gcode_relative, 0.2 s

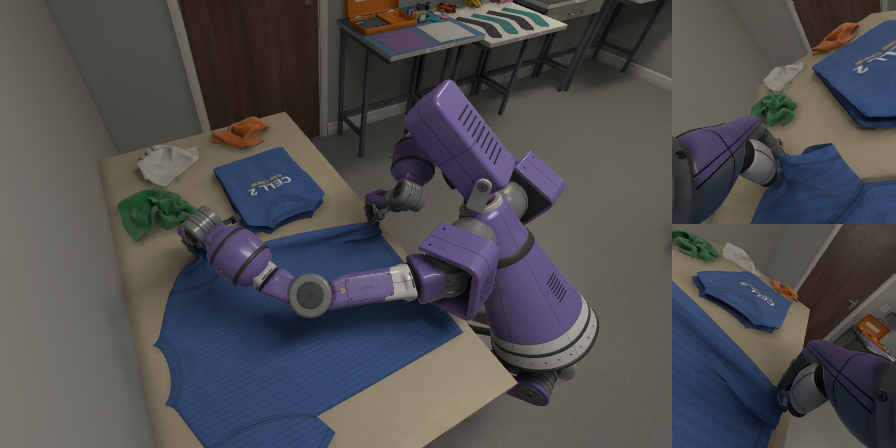R 391 71 862, 6 -2 -100, 94 -35 6, 0, tips 14 44 121, 19 59 125, 5 58 124, -12 54 122. L 674 474 867, 3 -1 -100, -99 11 -3, 0, tips 9 -60 115, 21 -42 120, 5 -66 129, -13 -50 121. Base. Camera -38 762 1697, 44 -53 -73, -76 -65 2

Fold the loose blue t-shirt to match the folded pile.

T2 G91 G1 X12.3 Y-2.0 Z0.9 A0.2 B-0.1 C1.2 S0.0
